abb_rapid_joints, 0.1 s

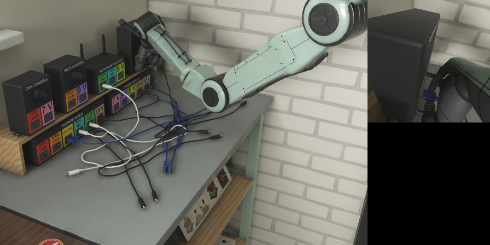R joints 19 42 76 -30 -88 79, 764 -330 120, 41 -3 -91, -11 -99 -2, 10, tips 17 36 128, 24 76 130, 8 54 76, -13 52 68. Torso joints 581. Base. Camera -47 1004 707, 39 -80 -46, -90 -44 2
MoveAbsJ [18.8,41.9,76.0,-30.2,-87.5,78.9], vmax, fine, tool0;
g_MoveTo 10.4;
Set_thumb [17.4,35.5,127.9];
Set_index [23.7,76.0,129.6];
Set_middle [8.3,54.1,76.2];
Set_ring [-13.4,52.0,67.9];
Set_torso [580.7];
Set_base [0.0,0.0,0.0];

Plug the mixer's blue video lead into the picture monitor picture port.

MoveAbsJ [20.4,36.0,85.0,-27.3,-84.0,76.1], vmax, fine, tool0;
g_MoveTo 13.7;
Set_thumb [17.9,33.0,127.8];
Set_index [23.7,77.7,129.3];
Set_middle [8.3,53.6,76.8];
Set_ring [-13.3,51.6,68.0];
Set_base [-0.2,0.0,0.0];
